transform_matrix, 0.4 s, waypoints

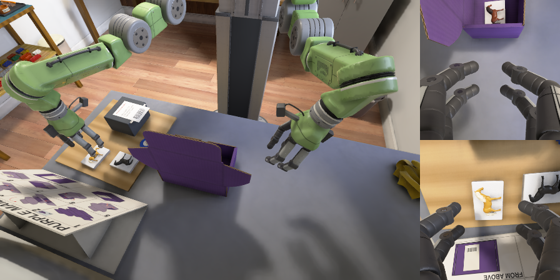R 647 -371 92, 0 0 -100, 13 99 0, 76, tips 18 -46 147, 18 46 147, -18 46 146, -18 -46 147. L 568 219 170, 14 -40 -91, -99 -4 -14, 30, tips 18 23 146, 18 -23 146, -18 -23 146, -18 23 146. Base. Camera 896 163 645, -55 -21 -81, -30 95 -4
right matrix: -0.991 0.134 -0.004 0.647 0.134 0.991 0.002 -0.371 0.005 0.001 -1.000 0.092; gripper: 0.076; thumb: 0.018 -0.046 0.147; index: 0.018 0.046 0.147; middle: -0.018 0.046 0.146; ring: -0.018 -0.046 0.147
left matrix: -0.018 -0.989 0.145 0.568 -0.916 -0.042 -0.398 0.219 0.400 -0.140 -0.906 0.170; gripper: 0.030; thumb: 0.018 0.023 0.146; index: 0.018 -0.023 0.146; middle: -0.018 -0.023 0.146; ring: -0.018 0.023 0.146
base: 0.000 0.000 0.000

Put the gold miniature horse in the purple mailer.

right matrix: -0.991 0.136 -0.003 0.646 0.136 0.991 0.002 -0.374 0.003 0.001 -1.000 0.021
left thumb: 0.018 0.023 0.147; index: 0.018 -0.023 0.147; ring: -0.018 0.024 0.146
